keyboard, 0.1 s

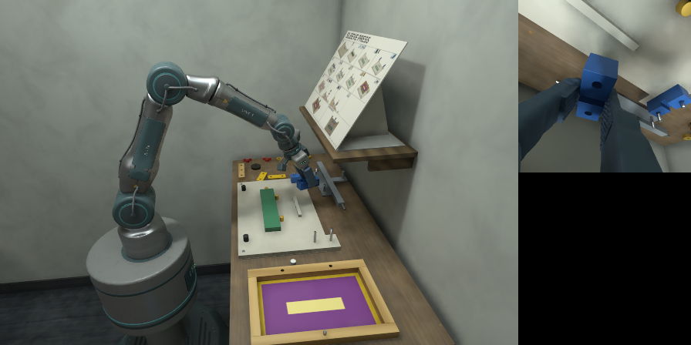R 150 579 993, 39 91 17, -38 -1 93, 29. Base. Camera 1491, -3 48 88, 100 6 0

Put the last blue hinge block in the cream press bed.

> d2 f1 s26 e3 x10
